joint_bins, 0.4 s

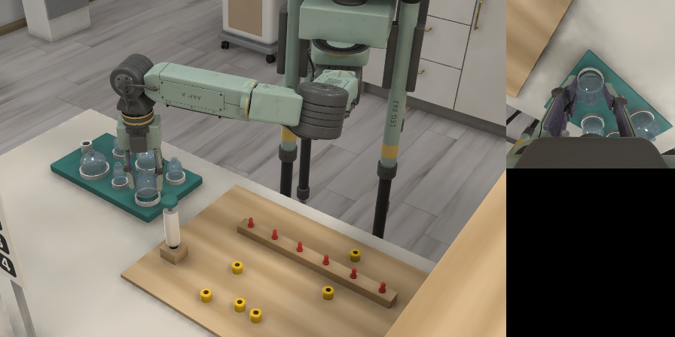R joints -9 108 84 99 71 93 69, 595 -340 76, 0 0 -100, 34 -94 0, 44. Torso joints 618. Camera 1576 190 883, -78 -23 -58, -28 96 0

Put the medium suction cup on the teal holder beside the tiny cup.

128 125 131 131 132 124 127 74 128
